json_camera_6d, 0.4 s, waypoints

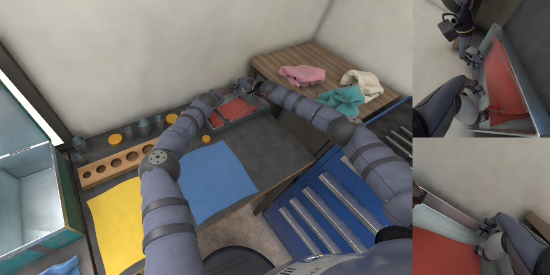R 159 -221 984, -22 31 93, -36 -91 22, 20, tips 15 29 125, 24 64 125, 6 64 125, -10 40 66, -22 39 60. L 22 -132 890, -30 22 93, -66 65 -37, 32, tips 15 -24 124, 24 -70 125, 7 -70 126, -10 -40 66, -22 -39 60. Base. Camera 665, 8 -60 -80
{"right": {"position": [0.159, -0.221, 0.984], "rotation": [-0.906, 0.287, -0.310, -0.362, -0.907, 0.217], "gripper": 0.020, "thumb": [0.015, 0.029, 0.125], "index": [0.024, 0.064, 0.125], "middle": [0.006, 0.064, 0.125], "ring": [-0.010, 0.040, 0.066], "little": [-0.022, 0.039, 0.060]}, "left": {"position": [0.022, -0.132, 0.890], "rotation": [0.689, 0.724, 0.048, -0.662, 0.654, -0.366], "gripper": 0.032, "thumb": [0.015, -0.024, 0.124], "index": [0.024, -0.070, 0.125], "middle": [0.007, -0.070, 0.126], "ring": [-0.010, -0.040, 0.066], "little": [-0.022, -0.039, 0.060]}, "base": [0.000, 0.000, 0.000]}

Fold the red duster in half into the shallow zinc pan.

{"right": {"position": [0.160, -0.221, 0.984], "rotation": [-0.907, 0.287, -0.308, -0.362, -0.906, 0.221], "gripper": 0.026, "thumb": [0.015, 0.024, 0.126], "index": [0.024, 0.064, 0.125], "middle": [0.006, 0.064, 0.125], "ring": [-0.010, 0.040, 0.066], "little": [-0.021, 0.039, 0.060]}, "left": {"position": [0.024, -0.135, 0.888], "rotation": [0.688, 0.724, 0.048, -0.662, 0.654, -0.366], "gripper": 0.032, "thumb": [0.015, -0.024, 0.124], "index": [0.023, -0.070, 0.125], "middle": [0.007, -0.070, 0.125], "ring": [-0.010, -0.041, 0.066], "little": [-0.022, -0.040, 0.060]}, "base": [0.000, 0.000, 0.000]}
